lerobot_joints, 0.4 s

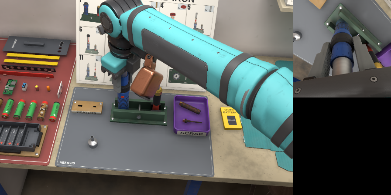R joints -2 13 88 0 79 168, 794 30 138, 0 0 -100, 26 -97 0, 36. Camera 291 373 814, 49 -42 -77, -60 -80 5
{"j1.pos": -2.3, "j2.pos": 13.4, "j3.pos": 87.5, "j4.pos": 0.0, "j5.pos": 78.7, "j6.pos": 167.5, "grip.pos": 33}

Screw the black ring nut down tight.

{"j1.pos": -2.3, "j2.pos": 13.6, "j3.pos": 87.0, "j4.pos": 0.3, "j5.pos": 79.5, "j6.pos": 169.1, "grip.pos": 24}
